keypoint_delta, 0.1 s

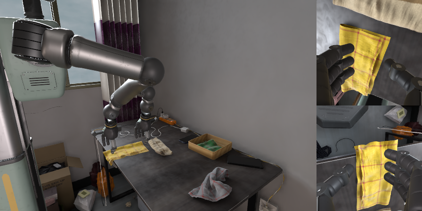R -284 438 884, -19 94 29, -52 -35 78, 50, tips 0 -35 145, 23 33 147, 0 33 147, -23 33 147. L -113 439 980, -18 94 28, 53 33 -78, 50, tips 0 35 145, 23 -33 147, 0 -33 146, -23 -33 147. Base. Camera 1255, -1 23 97, 100 4 0

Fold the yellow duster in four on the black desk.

R504493496508502495496501498t500500500i500500500m500500500r500500500 L492492508512503488495501499t500505500i500494500m500495500r500495500 B500500500
